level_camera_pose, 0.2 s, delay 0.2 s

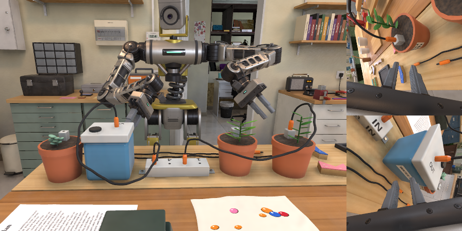R -156 246 752, -38 66 -65, -29 -75 -59, 25. L 343 198 777, 57 66 -50, -48 75 46, 25. Base. Camera 1206, 0 26 97, 100 -1 0
R461562438462566435471425441025 L586550444557566450452575546025 B500500500

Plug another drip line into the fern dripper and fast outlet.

R448563441448566446489432427025 L583554446563567461470568567025
